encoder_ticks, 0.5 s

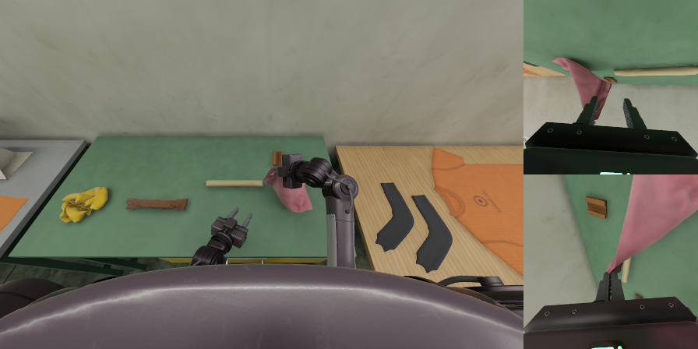R joints -2 -9 4 113 -60 -64 -45, 506 -57 1102, 55 45 -70, -77 -5 -63, 2. L joints -49 -5 -8 121 -17 -13 -14, 363 70 1021, 82 -37 -44, 41 91 -1, 46. Torso joints 944. Base. Head 0 56. Camera 122 0 1643, 56 0 -83, 0 -100 0
2025,1944,2092,3333,1363,1315,1536,2,1492,1986,1962,3427,1855,1901,1883,46,944,0,0,2048,2047,2686

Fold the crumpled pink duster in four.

1989,1999,2152,3414,1258,1561,1588,2,1490,2000,1935,3372,1829,2032,1844,50,944,0,0,2048,2047,2686
